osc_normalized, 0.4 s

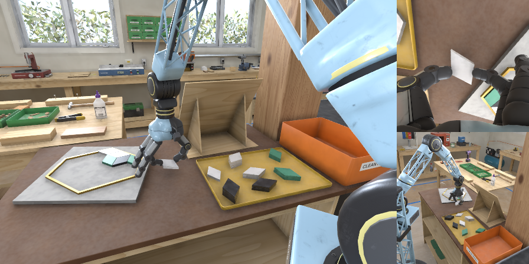R 591 -331 927, 0 0 -100, 60 80 0, 38, tips 0 -33 158, 30 110 168, 0 29 160, -30 111 167. Base. Camera 197 210 1329, 41 -82 -39, -89 -45 1

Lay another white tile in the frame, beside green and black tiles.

[0.600, 0.253, -0.001, 0.004, 0.005, 0.626, 0.69, 0.000, 0.000, 0.000, 0.000, 0.000, 0.000, 0.000, 0.000, 0.000, 0.000, 0.000, 0.000, 0.000, 0.000, 0.000]
